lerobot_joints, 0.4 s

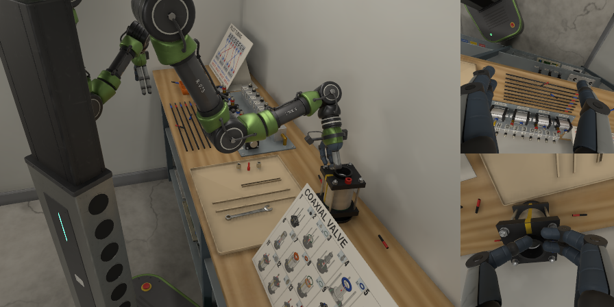R joints 27 18 87 -40 -106 -83, 494 -505 1049, 9 -5 -99, 67 74 2, 13, tips 0 -15 129, 12 14 130, -12 15 131. L joints 7 -6 131 -34 -99 -135, 414 320 1136, 0 0 -100, 42 91 0, 126, tips 0 75 145, 12 -74 147, -12 -74 147. Torso joints 830. Base. Camera -518 -900 1780, 65 52 -55, 63 -78 1
{"right_j1.pos": 26.6, "right_j2.pos": 17.7, "right_j3.pos": 86.5, "right_j4.pos": -40.5, "right_j5.pos": -106.5, "right_j6.pos": -83.2, "right_grip.pos": 10, "right_thumb_x.pos": 0.0, "right_thumb_y.pos": -15.4, "right_thumb_z.pos": 129.1, "right_index_x.pos": 11.5, "right_index_y.pos": 13.9, "right_index_z.pos": 130.4, "right_middle_x.pos": -11.5, "right_middle_y.pos": 14.8, "right_middle_z.pos": 130.7, "left_j1.pos": 6.7, "left_j2.pos": -5.6, "left_j3.pos": 130.5, "left_j4.pos": -33.6, "left_j5.pos": -99.1, "left_j6.pos": -134.9, "left_grip.pos": 100, "left_thumb_x.pos": 0.0, "left_thumb_y.pos": 75.2, "left_thumb_z.pos": 145.4, "left_index_x.pos": 11.5, "left_index_y.pos": -74.1, "left_index_z.pos": 146.5, "left_middle_x.pos": -11.5, "left_middle_y.pos": -74.1, "left_middle_z.pos": 146.5, "t1.pos": 829.6, "forward.pos": 0.0, "left.pos": 0.0, "turn_left.pos": 0.0}

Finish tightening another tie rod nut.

{"right_j1.pos": 26.2, "right_j2.pos": 13.7, "right_j3.pos": 92.0, "right_j4.pos": -35.3, "right_j5.pos": -86.2, "right_j6.pos": -119.7, "right_grip.pos": 10, "right_thumb_x.pos": 0.0, "right_thumb_y.pos": -14.7, "right_thumb_z.pos": 129.1, "right_index_x.pos": 11.5, "right_index_y.pos": 13.5, "right_index_z.pos": 130.0, "right_middle_x.pos": -11.5, "right_middle_y.pos": 14.9, "right_middle_z.pos": 130.6, "left_j1.pos": 6.7, "left_j2.pos": -5.6, "left_j3.pos": 130.6, "left_j4.pos": -33.6, "left_j5.pos": -99.2, "left_j6.pos": -134.9, "left_grip.pos": 100, "left_thumb_x.pos": 0.0, "left_thumb_y.pos": 75.2, "left_thumb_z.pos": 145.4, "left_index_x.pos": 11.5, "left_index_y.pos": -74.1, "left_index_z.pos": 146.5, "left_middle_x.pos": -11.5, "left_middle_y.pos": -74.1, "left_middle_z.pos": 146.5, "t1.pos": 829.6, "forward.pos": -0.1, "left.pos": -0.1, "turn_left.pos": 0.0}
